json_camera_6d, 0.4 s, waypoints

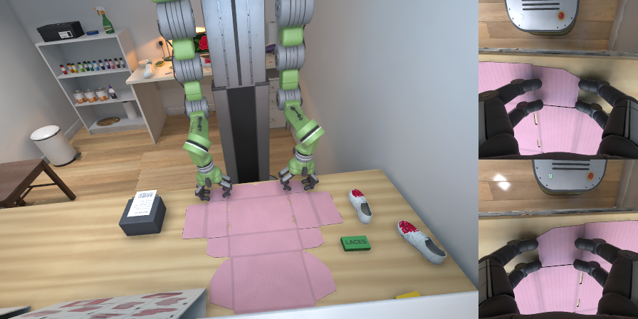R -87 142 904, 20 74 64, 98 -19 -9, 50, tips 18 -35 132, 18 31 131, -18 31 131, -18 -35 131. L 223 109 901, -2 77 64, 100 -2 6, 50, tips 18 36 132, 18 -31 131, -18 -31 131, -18 35 131. Base. Camera 683, -9 -76 -64
{"right": {"position": [-0.087, 0.142, 0.904], "rotation": [-0.058, -0.640, 0.766, 0.978, -0.191, -0.085], "gripper": 0.050, "thumb": [0.018, -0.035, 0.132], "index": [0.018, 0.031, 0.131], "middle": [-0.018, 0.031, 0.131], "ring": [-0.018, -0.035, 0.131]}, "left": {"position": [0.223, 0.109, 0.901], "rotation": [-0.055, -0.636, 0.770, 0.998, -0.016, 0.058], "gripper": 0.050, "thumb": [0.018, 0.036, 0.132], "index": [0.018, -0.031, 0.131], "middle": [-0.018, -0.031, 0.131], "ring": [-0.018, 0.035, 0.131]}, "base": [0.000, 0.000, 0.000]}

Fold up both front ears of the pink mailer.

{"right": {"position": [-0.083, 0.125, 0.889], "rotation": [-0.057, -0.640, 0.766, 0.976, -0.196, -0.091], "gripper": 0.039, "thumb": [0.018, -0.028, 0.130], "index": [0.018, 0.025, 0.129], "middle": [-0.018, 0.025, 0.129], "ring": [-0.018, -0.026, 0.130]}, "left": {"position": [0.215, 0.093, 0.887], "rotation": [-0.057, -0.636, 0.770, 0.998, -0.009, 0.066], "gripper": 0.035, "thumb": [0.018, 0.030, 0.131], "index": [0.018, -0.030, 0.131], "middle": [-0.018, -0.030, 0.131], "ring": [-0.018, 0.029, 0.131]}, "base": [0.000, 0.000, 0.000]}
